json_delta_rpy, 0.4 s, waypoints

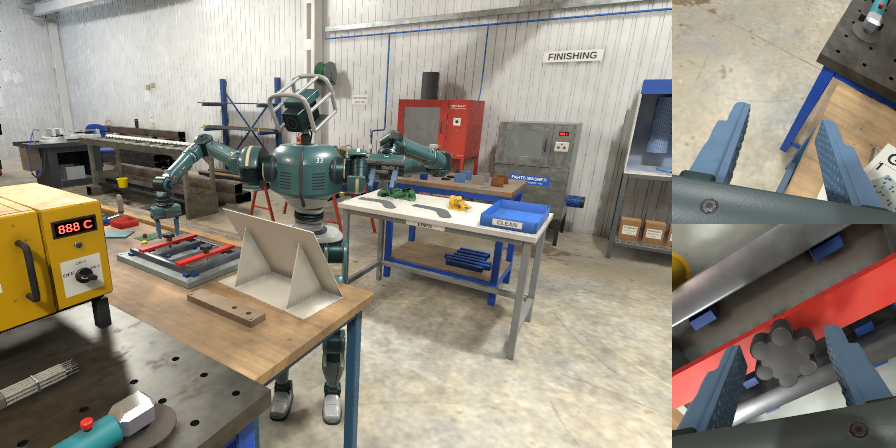R 135 -559 91, 0 2 -100, -69 73 1, 58. L 535 290 396, 83 -17 -53, -19 -98 2, 49. Base. Camera 1697 238 619, -96 -6 -28, -7 100 2

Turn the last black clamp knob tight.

{"right": {"position": {"x": -0.3, "y": -0.2, "z": 0.1}, "rotation": {"roll": -0.6, "pitch": -0.8, "yaw": 51.9}}, "left": {"position": {"x": -0.3, "y": 0.1, "z": -0.1}}, "base": {"forward": 0.1, "left": -0.1, "turn_left": 0.0}}
